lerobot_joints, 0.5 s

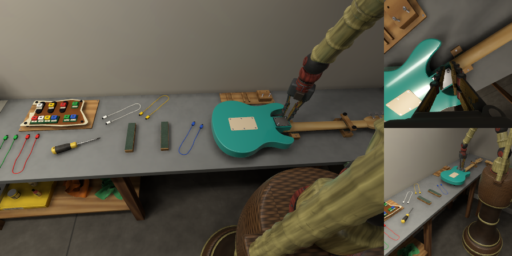R joints 17 26 38 90 0 26 -165, 549 -154 104, 0 0 -100, -52 -85 0, 17. Torso joints 392. Base. Camera -89 362 832, 62 -7 -78, -7 -100 3
{"j1.pos": 16.6, "j2.pos": 25.7, "j3.pos": 38.0, "j4.pos": 90.0, "j5.pos": 0.1, "j6.pos": 26.3, "j7.pos": -165.2, "grip.pos": 13, "t1.pos": 391.6, "forward.pos": 0.0, "left.pos": 0.0, "turn_left.pos": 0.0}

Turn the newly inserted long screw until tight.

{"j1.pos": 16.6, "j2.pos": 25.7, "j3.pos": 38.0, "j4.pos": 89.9, "j5.pos": 0.3, "j6.pos": 26.3, "j7.pos": -166.5, "grip.pos": 0, "t1.pos": 391.6, "forward.pos": 0.2, "left.pos": -0.2, "turn_left.pos": 0.0}
